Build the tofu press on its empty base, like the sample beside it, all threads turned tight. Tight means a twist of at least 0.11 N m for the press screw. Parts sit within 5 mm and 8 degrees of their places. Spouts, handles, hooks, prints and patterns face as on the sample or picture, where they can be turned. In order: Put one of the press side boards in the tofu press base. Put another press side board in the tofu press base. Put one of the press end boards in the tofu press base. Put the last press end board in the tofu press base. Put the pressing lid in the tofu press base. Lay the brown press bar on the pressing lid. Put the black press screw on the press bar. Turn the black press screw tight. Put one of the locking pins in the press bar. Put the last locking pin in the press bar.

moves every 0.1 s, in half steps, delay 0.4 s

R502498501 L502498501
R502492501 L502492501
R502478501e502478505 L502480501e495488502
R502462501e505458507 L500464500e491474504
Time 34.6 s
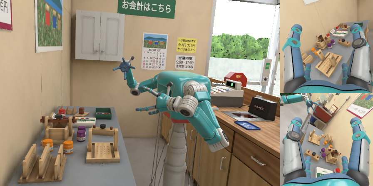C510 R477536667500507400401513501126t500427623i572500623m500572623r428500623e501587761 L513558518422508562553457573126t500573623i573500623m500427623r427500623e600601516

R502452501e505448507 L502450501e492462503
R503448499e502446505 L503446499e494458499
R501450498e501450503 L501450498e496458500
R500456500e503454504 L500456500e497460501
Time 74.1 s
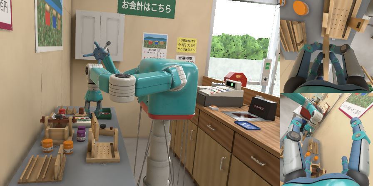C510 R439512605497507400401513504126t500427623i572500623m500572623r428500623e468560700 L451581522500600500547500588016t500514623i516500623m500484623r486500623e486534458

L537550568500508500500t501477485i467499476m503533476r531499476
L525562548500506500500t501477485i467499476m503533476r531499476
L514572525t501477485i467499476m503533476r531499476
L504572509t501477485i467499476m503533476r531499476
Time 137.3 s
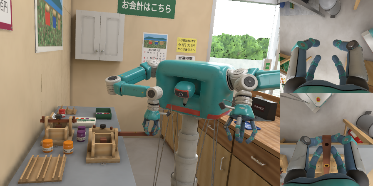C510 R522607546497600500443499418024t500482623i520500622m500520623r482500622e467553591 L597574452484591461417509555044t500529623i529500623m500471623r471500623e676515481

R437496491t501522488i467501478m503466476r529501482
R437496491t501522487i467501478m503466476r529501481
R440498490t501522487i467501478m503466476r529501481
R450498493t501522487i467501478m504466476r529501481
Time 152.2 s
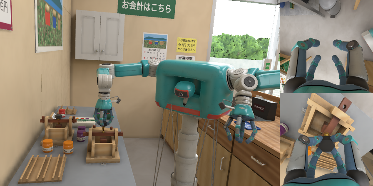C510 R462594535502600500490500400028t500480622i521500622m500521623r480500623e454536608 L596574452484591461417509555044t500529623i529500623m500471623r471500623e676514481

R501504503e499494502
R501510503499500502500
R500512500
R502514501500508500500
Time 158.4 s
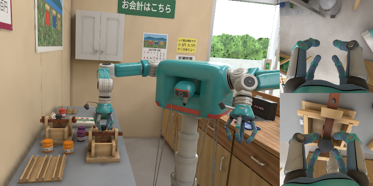C510 R462599536500600499535500594047t500470623i530500623m500530623r470500623e454535607 L596574452484591461417509555044t500529623i529500623m500471623r471500623e676514481

hold
hold
hold
R502498501500504500500t500504500i496500500m500496500r505500500
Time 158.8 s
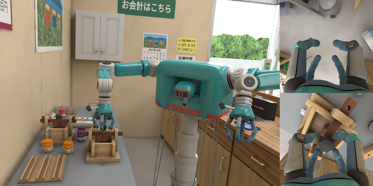C510 R462599535501600499506500600047t500470623i530500623m500530623r470500623e454534607 L596574452484591461417509555044t500529623i529500623m500471623r471500623e676515481

R502498501500508500500
Ri496500500m500496500r505500500
Rt500504500i496500500m500496500r505500500
Ri496500500m500496500r505500500
Rt500504500i496500500m500496500r505500500
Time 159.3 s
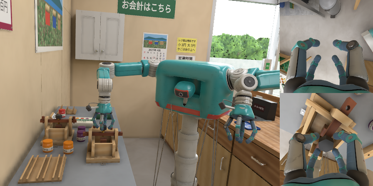C510 R462599536501600499507500600045t500471623i529500623m500530623r470500623e454534607 L596574452484591461417509555044t500529623i529500623m500471623r471500623e676514481

Rt500504500i496500500m500496500r505500500
R501498503500508500500t500499500i501500500m500496500r500500499
R501498503500544500500t500498500i501500500m500495500r500500499
R499498502500584500500t500509497i486500495m500488495r514500494
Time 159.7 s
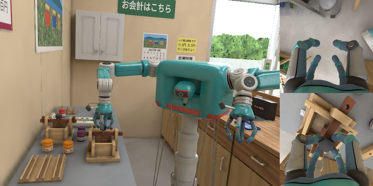C510 R462599536501600500510500600036t500476623i524500623m500525623r477500623e454534607 L596574452484591461417509555044t500529623i529500623m500471623r471500623e676515481

R500498500498602499500t500519492i473500487m500477487r527500486
R503496499498606499500t500523489i469500482m500473483r532500482
R502496501499608497500m500474483r531500481e500498500
R502498501499606497500t500522488i469500481m500473483r531500481
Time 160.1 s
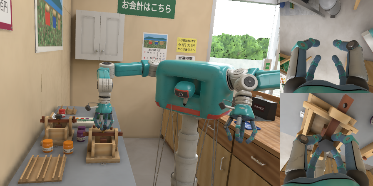C510 R462599536501600500523500597032t500475623i525500623m500521623r477500623e454534607 L596574452484591461417509555044t500529623i529500623m500471623r471500623e676515481

R499496502500606500500m500473482r532500480
R501496503501606498500i468500481m500472482
R502496501499608497500t500523487i468500480m500472481r533500479
R502496501499608497500i467500479m500471481r533500478e500500500
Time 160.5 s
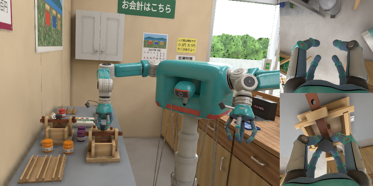C510 R462599536501600499585500553027t500478623i522500623m500519622r479500623e454535607 L596574452484591461417509555044t500529623i529500623m500471623r471500623e676514481

R501496503501608498500m500471480r534500478
R501496503501608498500
R501496503499606497500
R503496504499606497500
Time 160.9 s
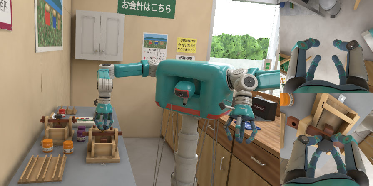C510 R462600535501600499597499477027t500478623i522500623m500519622r479500623e454536608 L596574452484591461417509555044t500529623i529500623m500471623r471500623e676514481

R503496504501606498500e500500500
R503496504501606498500
R501496503500606500500
R501496503498608499500
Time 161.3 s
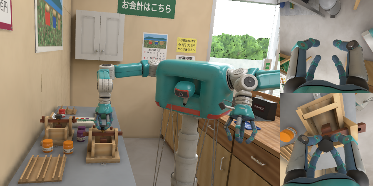C510 R462600535501600499551499414027t500478623i522500623m500519622r480500623e454537608 L596574452484591461417509555044t500529623i529500623m500471623r471500623e676514481

R501496503499608497500e500502500
R502496501499606497500
R502496501500608500500
R502496501500606500500
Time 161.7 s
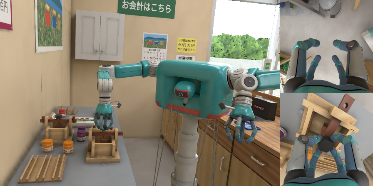C510 R462600536500600500475500403027t500478623i522500623m500518622r480500623e454538607 L596574452484591461417509555044t500529623i529500623m500471623r471500623e676514481

R502496501498606499500
R502496501498608499500e500502500
R502496501498606499500
R502496501500606500500
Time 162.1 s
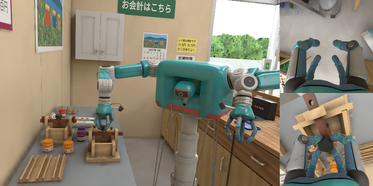C510 R462600536501600500413500451027t500478623i522500623m500519622r480500623e454539608 L596574452484591461417509555044t500529623i529500623m500471623r471500623e676514481

R502496501500606500500t500524486m500471481r534501477
R502496501498604499500
R502496501498586499500e499500502
R502496501500560500500
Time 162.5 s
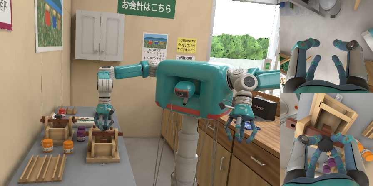C510 R462600536501600499404501527027t500478623i522500623m500519622r480500623e454540608 L596574452484591461417509555044t500529623i529500623m500471623r471500623e676514481

R500496500500532500500
R502496501499512502500
R502496501
hold
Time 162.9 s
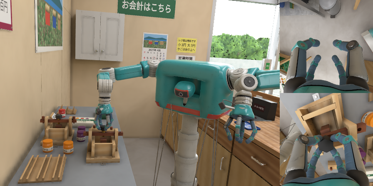C510 R462600536501600499446501584027t500478623i522500623m500519622r480500623e455542608 L596574452484591461417509555044t500529623i529500623m500471623r471500623e676514481

hold
hold
R500496500500496500500t500513494i481501491m500484492r519501491
R500496500500494500500t500501500i499500500m500499500r501500500
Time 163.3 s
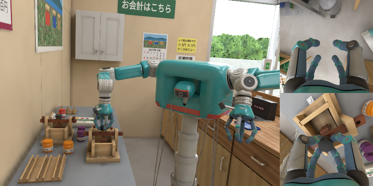C510 R462600536501600499460501591027t500478623i522500623m500519622r480500623e455542608 L596574452484591461417509555044t500529623i529500623m500471623r471500623e676514481

Rt500499500i501500500m500501500r499500500
Rt500498500i502500500m500502500r498500500
R501498498t500497499i503500499m500503499r497500499
R501498498500492500500t500494500i506500500m500508500r493500500
R502498501500456500500i505500500m500509500r492500500
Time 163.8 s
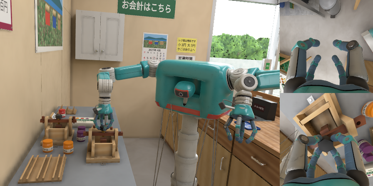C510 R462600536501600500457501590029t500477623i523500623m500519622r479500623e455542608 L596574452484591461417509555044t500529623i529500623m500471623r471500623e676514481

R502498501499416502500m500507501r495500500
R499496502499398502500r498500500
R499496502501394503500
R502496501501394503500e499488497
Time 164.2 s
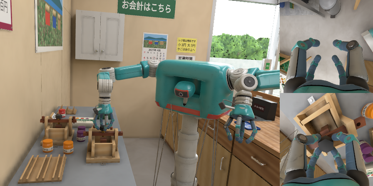C510 R462600535501600500455501589037t500473623i527500623m500524622r475500623e455542608 L596574452484591461417509555044t500529623i529500623m500471623r471500623e676514481

R502498501502392501500
R501498503500392500500
R502498501499394502500
R502498501499394502500
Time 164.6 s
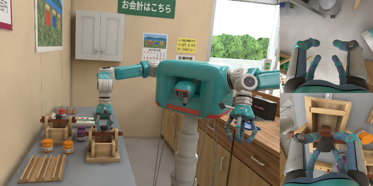C510 R462600535501600499408501540047t500470623i530500623m500530623r470500623e455541608 L596574452484591461417509555044t500529623i529500623m500471623r471500623e676514481

R502496501501394503500
R499496502501394503500e499490497
R499496502501394503500
R502498501502394501500
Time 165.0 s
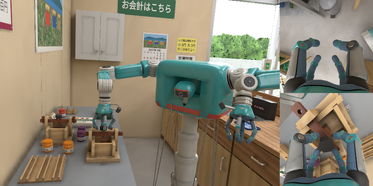C510 R462600535501600499407500462047t500470623i530500623m500530623r470500623e454539608 L596574452484591461417509555044t500529623i529500623m500471623r471500623e676514481

R502498501502392501500
R502498501500394500500
R501496503499394502500e498494504
R501498503499394502500
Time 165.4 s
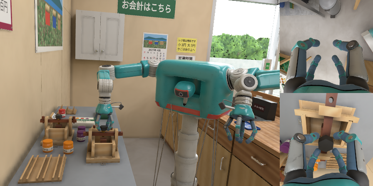C510 R462600535500600499462499408047t500470623i530500623m500530623r470500623e454538607 L596574452484591461417509555044t500529623i529500623m500471623r471500623e676514481

R500496500501394503500
R500498500501394503500
R502496501499394502500e499492497
R501498503500394500500
